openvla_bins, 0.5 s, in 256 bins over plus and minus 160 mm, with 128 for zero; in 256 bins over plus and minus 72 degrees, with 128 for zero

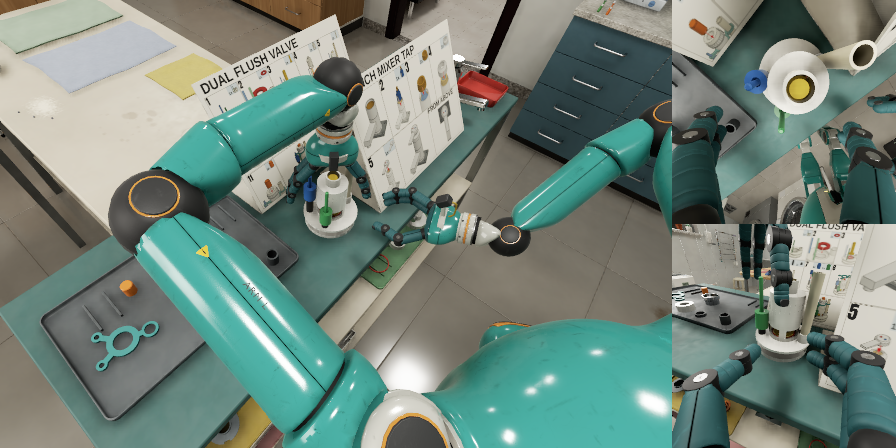R 103 -23 745, -91 -20 37, 36 -82 45, 50, tips 0 -34 146, 12 33 147, -12 33 146. L -15 -61 702, -7 59 81, 99 -1 10, 126, tips 0 76 145, 12 -74 147, -12 -74 147. Base. Camera 666, 6 -59 -80

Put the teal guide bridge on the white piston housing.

128 128 128 128 128 128 103 128 128 128 128 128 128 128 128 128 91 136 93 130 113 108 198 128 114 128 128 143 128 128 144 128 128 128 128
